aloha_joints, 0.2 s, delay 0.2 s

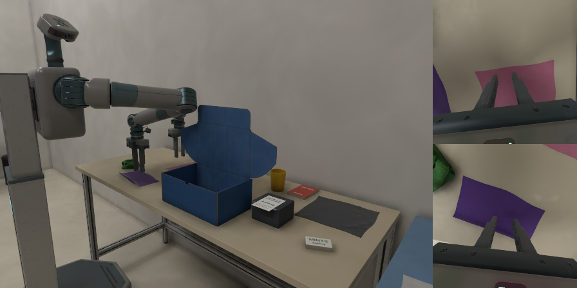R joints 86 20 -116 131 69 -72 100, 380 -63 56, 0 0 -100, 25 -97 0, 40. L joints 84 10 -103 73 89 -75 -24, 669 4 70, -2 0 -100, 100 5 -2, 37. Torso joints 758. Base. Camera -204 -1446 528, 61 76 -23, 78 -62 0
[1.461, 0.173, -1.789, 1.265, 1.549, -1.313, -0.417, 0.29, 1.504, 0.357, -2.026, 2.282, 1.199, -1.262, 1.742, 0.31, 0.758, 0.000, 0.000, 0.000]

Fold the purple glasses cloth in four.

[1.405, 0.101, -1.787, 1.074, 1.537, -1.285, -0.527, 0.29, 1.448, 0.327, -2.005, 2.223, 1.180, -1.278, 1.961, 0.31, 0.758, 0.000, 0.000, 0.000]
